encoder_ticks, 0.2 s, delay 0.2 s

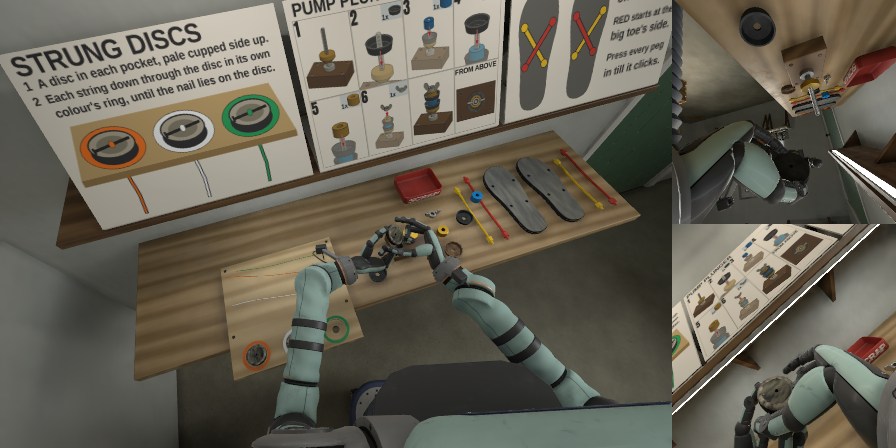R joints 5 3 -33 100 13 -8 83, 439 65 185, 29 96 3, 95 -29 4, 43, tips 13 1 104, 13 77 105, 5 37 62. L joints 4 12 -7 100 116 -71 152, 438 74 180, 58 -64 51, 20 72 67, 26, tips 12 -13 104, 13 -65 105, 5 -38 53. Torso joints 322. Base. Camera 80 192 802, 54 1 -84, -5 -100 -4
2100,2077,1672,3188,2198,1957,2991,43,13,1,104,13,77,105,5,37,62,2093,2182,1964,3183,3372,1245,3783,26,12,-13,104,13,-65,105,5,-38,53,322,0,0,2048

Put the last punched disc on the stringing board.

2101,2077,1672,3189,2199,1955,2992,34,13,8,104,12,71,105,5,37,62,2093,2182,1964,3183,3372,1245,3783,11,13,-25,103,14,-53,104,5,-38,53,322,0,0,2048
